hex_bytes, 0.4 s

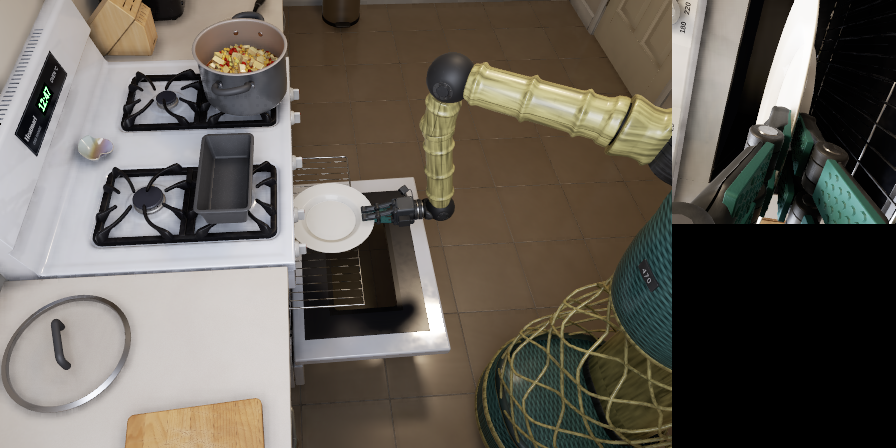R 122 1267 951, -99 11 -7, 11 99 1, 4. Camera 1628, 2 81 59, 100 -2 0

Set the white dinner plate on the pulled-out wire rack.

AB4ABEA8E7F980680BFFF
